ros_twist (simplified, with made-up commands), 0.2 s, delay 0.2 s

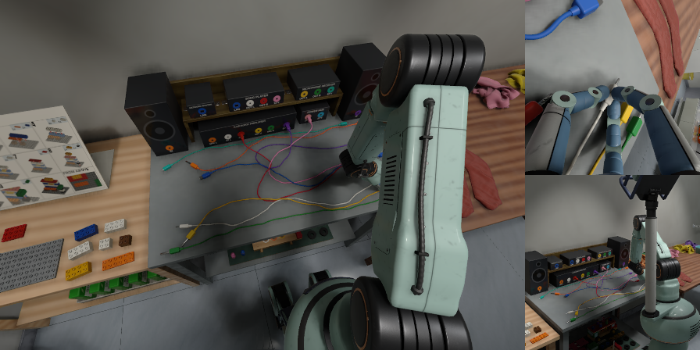R 334 -365 17, 0 -77 -64, -88 -31 37, 7, tips 0 -13 146, 6 3 147, -12 9 147. Base. Head -15 58. Camera 40 192 714, 51 -14 -85, -26 -97 0

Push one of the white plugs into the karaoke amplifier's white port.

twist: {linear: {x: 0.030, y: 0.076, z: 0.066}, angular: {x: -0.03, y: 0.00, z: 0.13}}
gripper: {position: 0.000}
thumb: {thumb_x: 0.000, thumb_y: -0.006, thumb_z: 0.002}
index: {index_x: 0.013, index_y: 0.008, index_z: 0.013}
middle: {middle_x: -0.005, middle_y: 0.004, middle_z: 0.003}
cmd_vel: {linear: {x: 0.000, y: 0.000}, angular: {z: 0.00}}
head: {pan: 0.00, tilt: 0.00}
